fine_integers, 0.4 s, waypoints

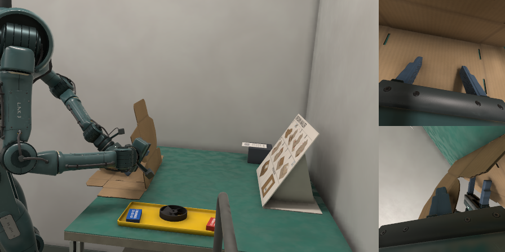R 470 -121 884, 65 74 -14, -40 18 -90, 0. L 469 20 778, 62 -47 -63, -60 -80 0, 80. Base. Camera -43 -1392 1251, 47 86 -19, 88 -46 6
46957,-12088,88443,-14414,9392,-2111,0,46919,2018,77796,24791,-8229,11846,7965,0,0,0

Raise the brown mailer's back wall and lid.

41561,-7876,86260,-15030,9962,-2277,0,46611,2271,76819,24985,-8255,11554,7965,-17,6,4
